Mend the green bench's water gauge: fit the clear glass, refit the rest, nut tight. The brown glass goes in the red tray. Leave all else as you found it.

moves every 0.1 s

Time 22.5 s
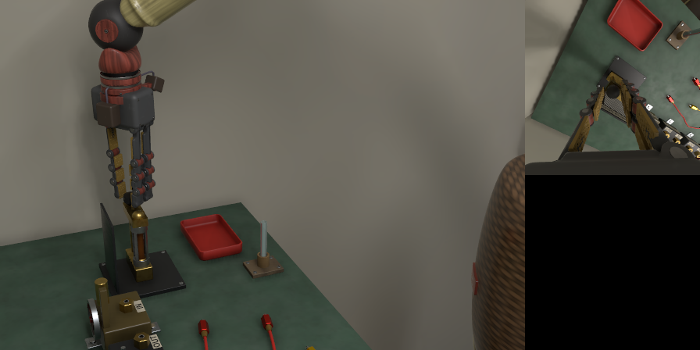C524 R442623506500600500583500444034e535504491

R501498501500552500500
R502498502500552500500
R502499501501553500500
R501498500501553500500
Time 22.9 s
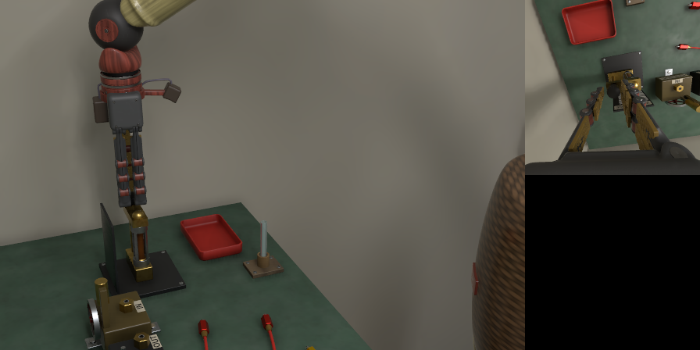C524 R442623506500600500519500402034e535504491

R501498500500552500500
R502498501500552501500
R502499501500552500500
R501498501500553500500
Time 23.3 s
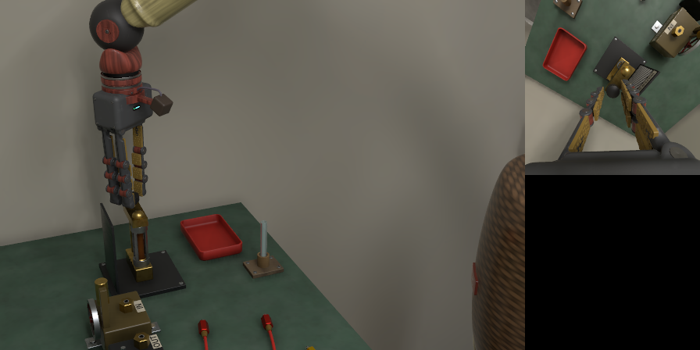C524 R442623506500600500444500417034e535504491

R501498501501553500500
R502498501501552500500
R502498500500552500500
R502498500500553500500
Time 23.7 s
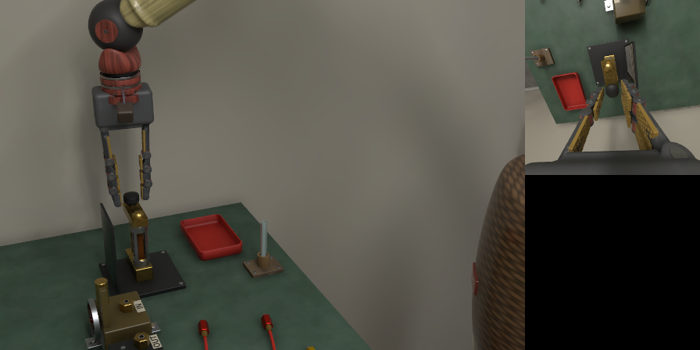C524 R442623506500600500402500481034e535504491

R501498501500553500500
R501498501501552500500
R502499501501552500500
R502499500500552501500
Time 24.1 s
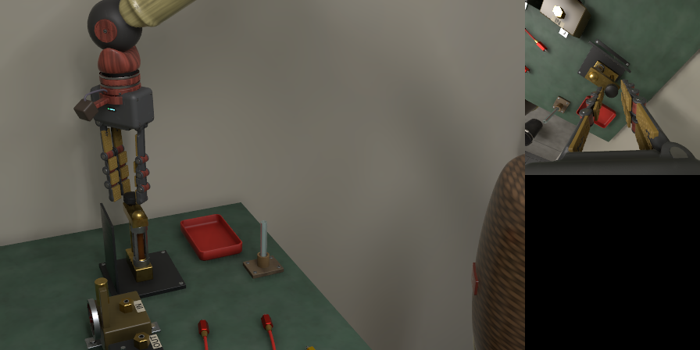C524 R442623506501600500417500556034e535505491

R502498500500552501484
R501497501500546500500
R501498501500537500500
R501499501501522500500
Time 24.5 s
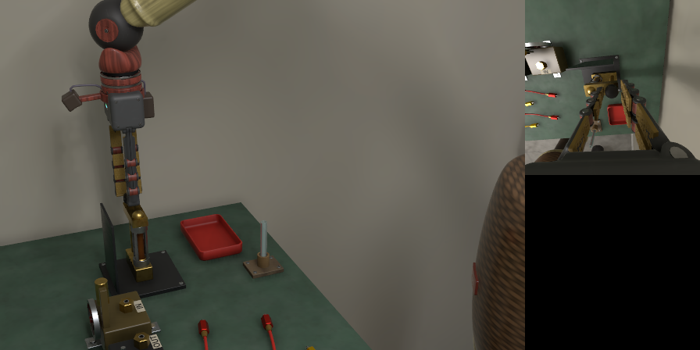C524 R442623506500600500470500595034e535505491

hold
R502498500500501500500
hold
hold
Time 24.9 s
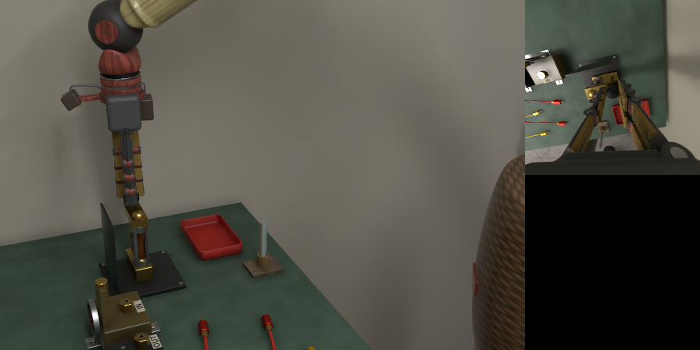C524 R442623506500600500477500597024e535505491

hold
R501497502500484500493
R501497502500467500504
R501497502500455501500
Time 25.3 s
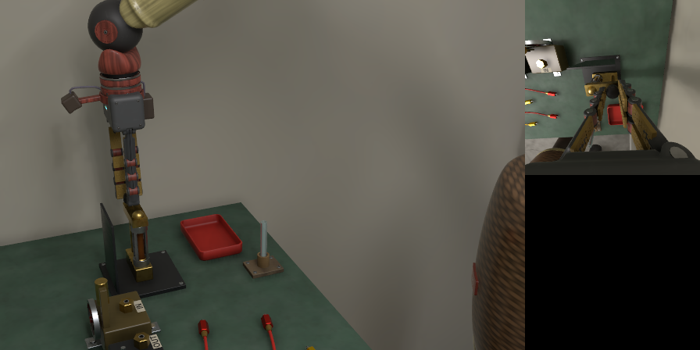C524 R442623506501600500456500590023e535505491

R501497502500448501500
R501496503500445500500
R501496503500445500500
R501496503499445501500
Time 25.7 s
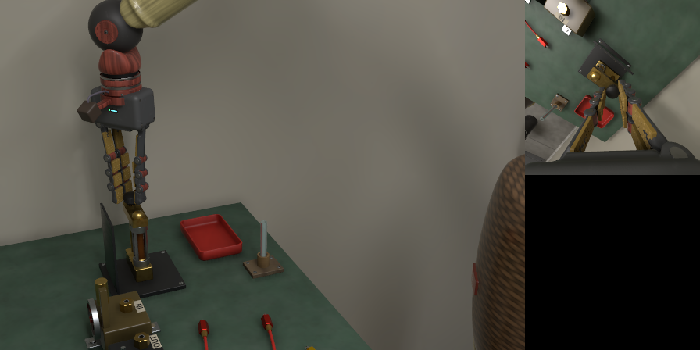C524 R442623506500600500405500533023e535504491

R500496502499444501500
R500495502500444500500
R500495502500444501500
R500495502500445501500
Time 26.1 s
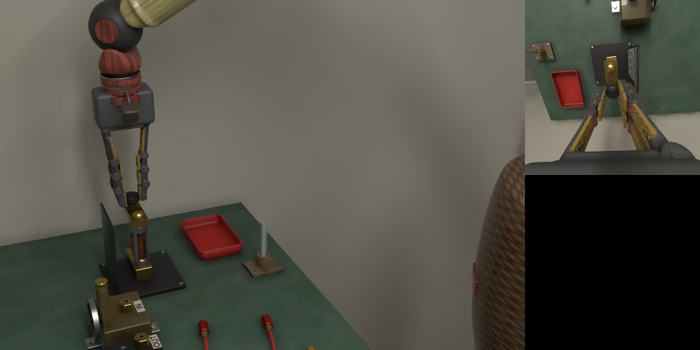C524 R442623506501600500412500453023e535504491

R500495502500445501500
R500494502500444501500
R500494502499444501500
R501495502499445500500
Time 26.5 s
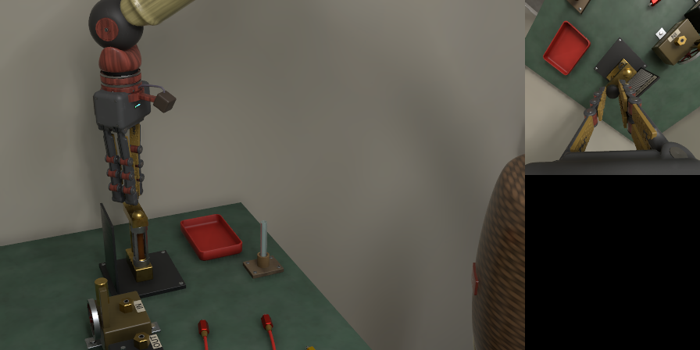C524 R442622506500600500473500404023e535504491

R502498501500445500500
R501498500500445500500
R501497499500447500500
R502497500499453500500
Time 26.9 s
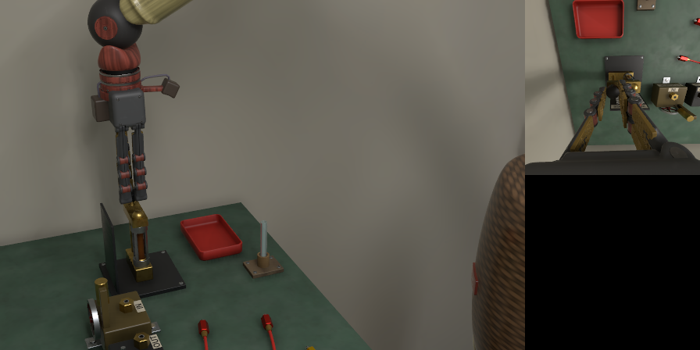C524 R442622506500600500543500410023e535504491

R502498501499461500500
R502498502500477500500
R501498501500492500500
Re493501501
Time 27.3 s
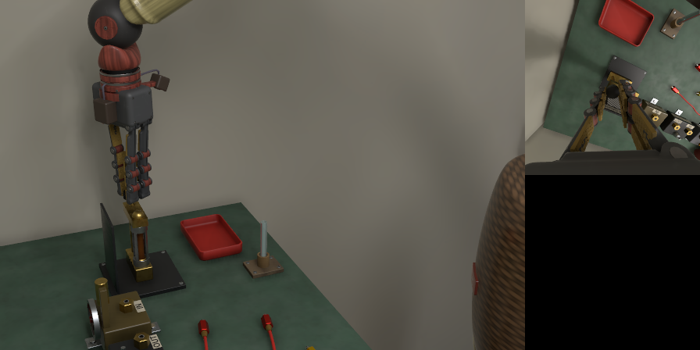C524 R442622506501600500579500439023e535504491

hold
hold
hold
hold
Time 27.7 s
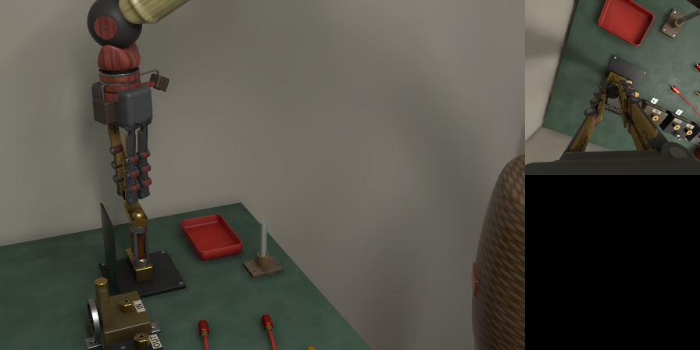C524 R442622506501600500579500439023e535503491

hold
R503497501
R504496501
hold
hold
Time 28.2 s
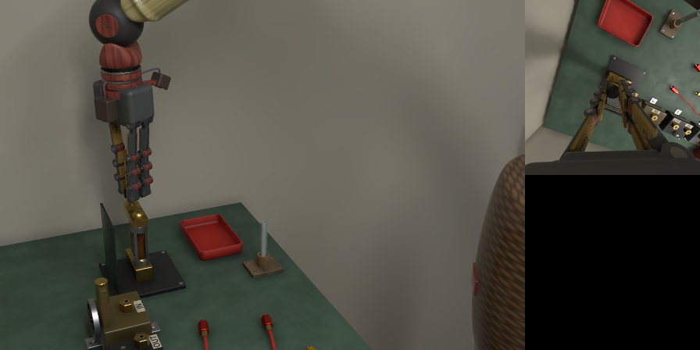C524 R442621506500600500579500439023e535502491

hold
hold
R501490501
R502483502500501501500
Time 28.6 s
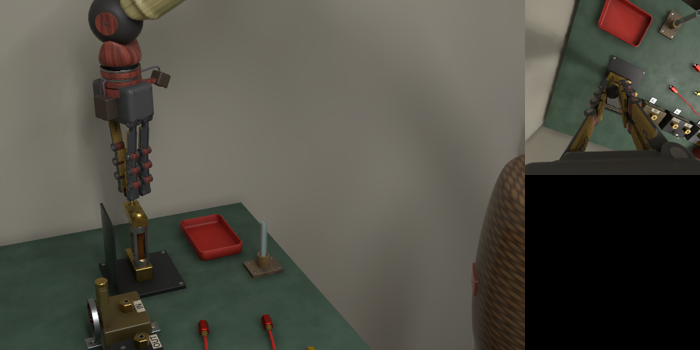C524 R442619507500600500579500439023e535502491

R503484506500504501500
R506492510500508500500
R506499515500513499500
R507502518500516500500
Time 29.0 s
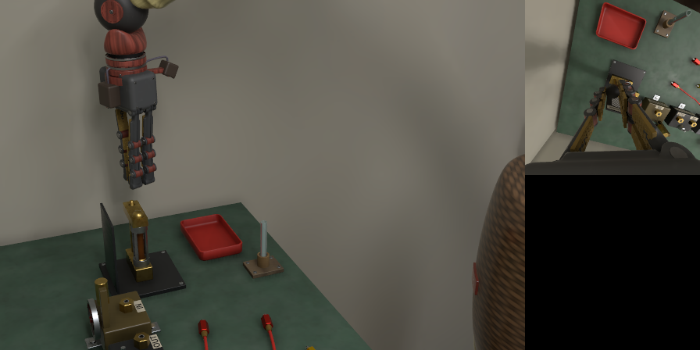C524 R444617511500600500569500428023e537500493

R507504520500517500500
R508503520500518500500
R509503519500518500500
R508504519500517500500
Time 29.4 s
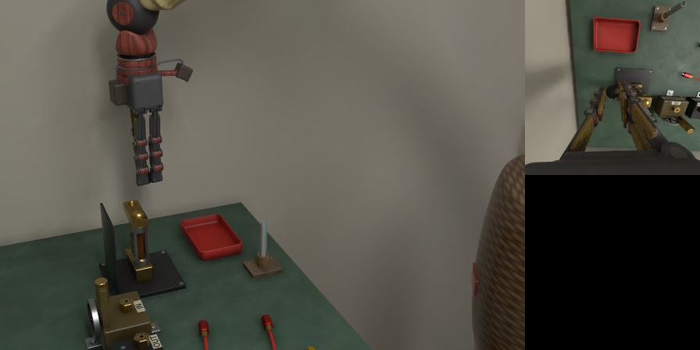C524 R447619520500600500548500412023e538500497

R507506518501517500500
R507509517501517500500
R506512514500517500500
R505515511500517500500
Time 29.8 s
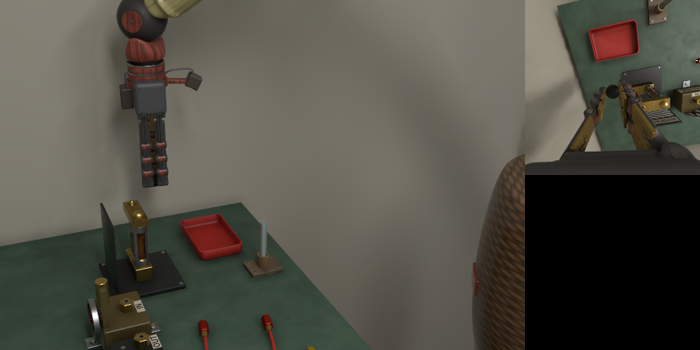C524 R449625526501600500524500403023e538502501

R504519509500518501500
R504523507501518501500
R504528504501517500500
R502531502500517500500
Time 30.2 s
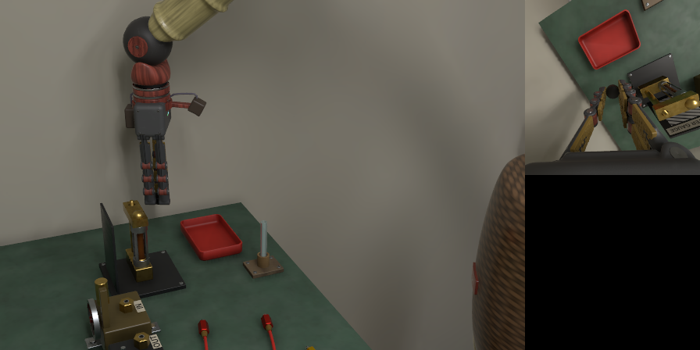C524 R450636529501600500497500400023e536508503

R501532500500517501500
R501531500500516501500
R502523500500512500500
R502514500500508500500
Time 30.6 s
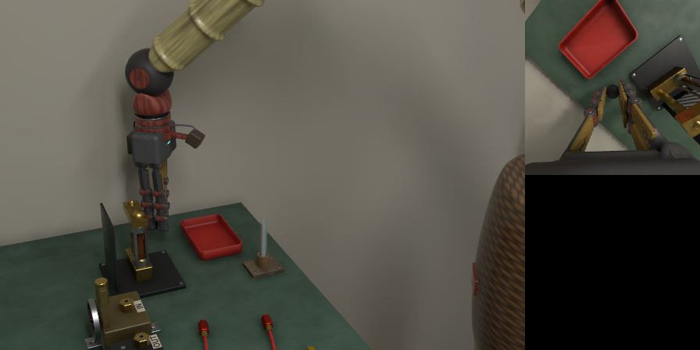C524 R450649529501600500476500403023e532516504

R502506499
hold
hold
hold
hold
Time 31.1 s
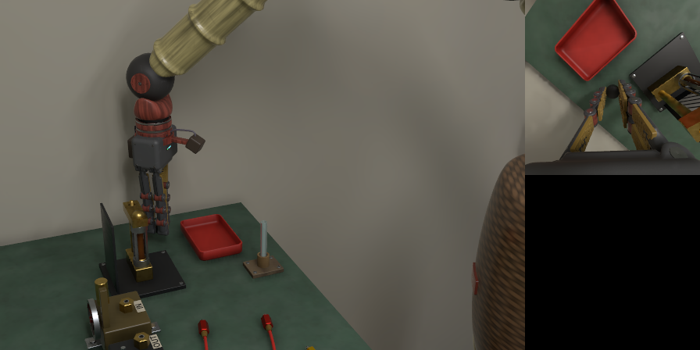C524 R450650529500600500475500403023e532518504

hold
R500498500
hold
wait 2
R501506500
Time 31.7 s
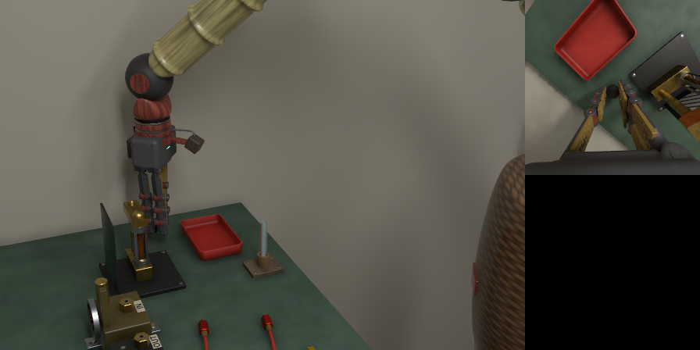C524 R450650529500600500475500403023e532518504

R501513500
R502514500
R501508500500501501515
hold
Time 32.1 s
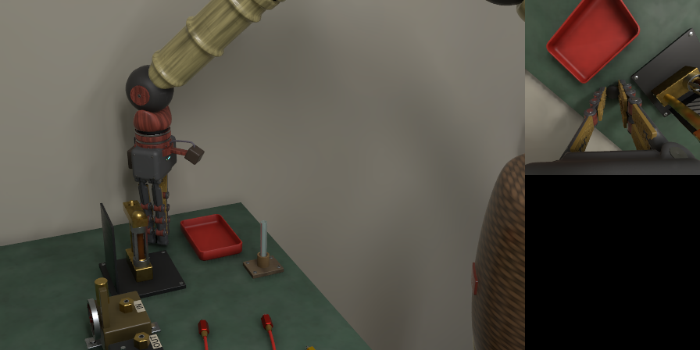C524 R450656529500600500474500403023e530522505

R502499500
hold
hold
hold
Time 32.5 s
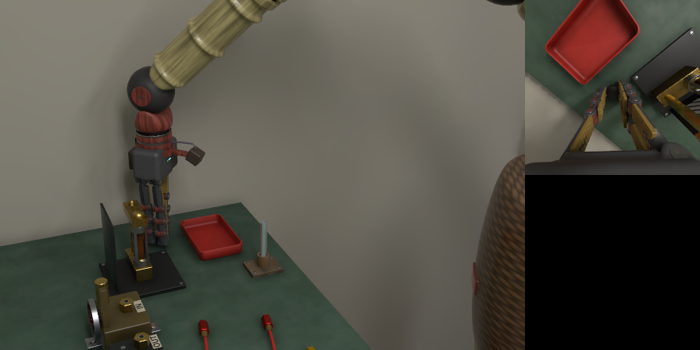C524 R450656529500600500474500403023e530522505

hold
hold
hold
hold
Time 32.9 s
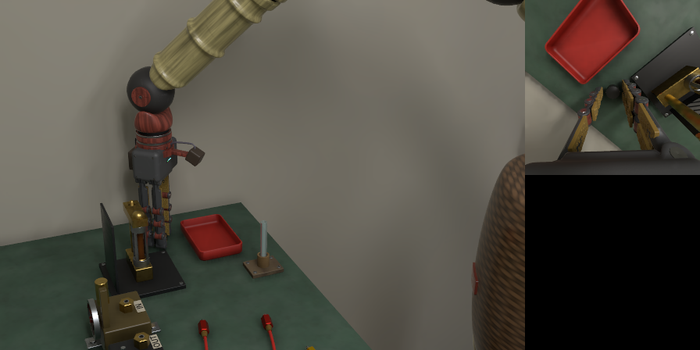C524 R450656529500600500474500403039e530522505

hold
hold
R501491500500502500500
R501482500500506500503
R501469500500511500500
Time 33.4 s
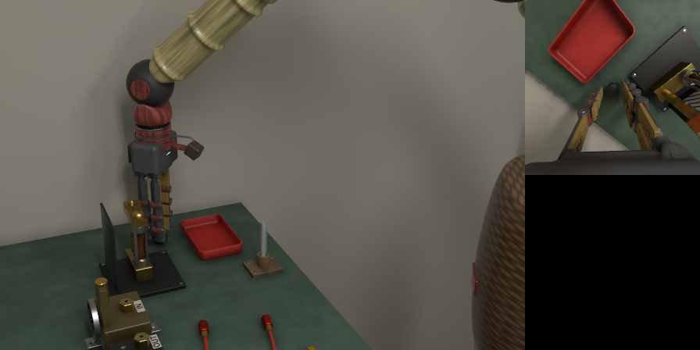C524 R450651529500600500468500405039e531519505

R502460500500514500500
R501455500500516500500
R501454499500517500500
R500456497500518500500
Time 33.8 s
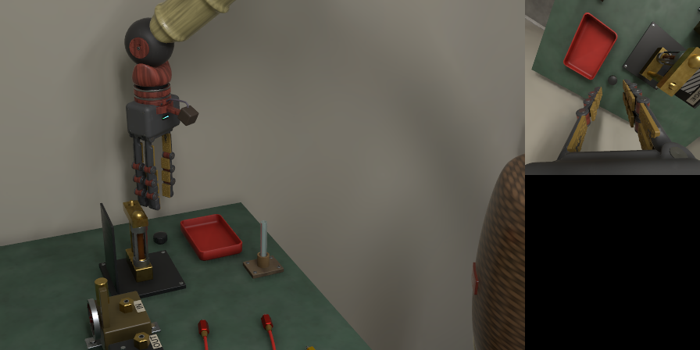C524 R450633528499600500446500416042e536508503

R499459493500518499500
R498465487500518499500
R497472481500517500500
R496480473500517500500
